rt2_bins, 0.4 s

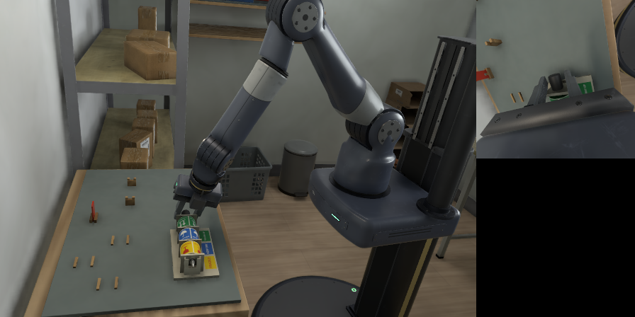R 522 -61 51, 21 -31 -93, -96 11 -26, 36. Base. Camera 699 764 625, -31 -85 -43, -95 30 9

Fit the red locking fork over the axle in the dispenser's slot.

0 126 131 139 128 128 128 171 128 128 128
